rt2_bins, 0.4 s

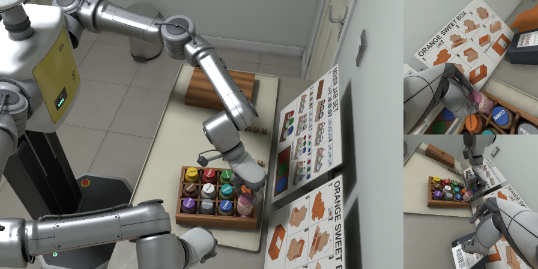R 614 -444 194, -1 0 -100, 57 82 -1, 32, tips 13 17 134, 16 84 135, 7 47 80, -11 44 72. L 725 -213 129, 3 -1 -100, -89 45 -3, 17, tips 15 -27 134, 17 -72 135, 7 -48 68, -11 -47 60. Base. Camera 694 -827 1099, -11 64 -76, 99 16 0

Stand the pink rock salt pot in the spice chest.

0 128 128 128 128 128 128 178 128 128 128 128 128 128 128 128 128 128 128 128 127 128 113 126 128 128 251 128 128 128 128 128 128 128 128 128 128 128 128 128 128 128
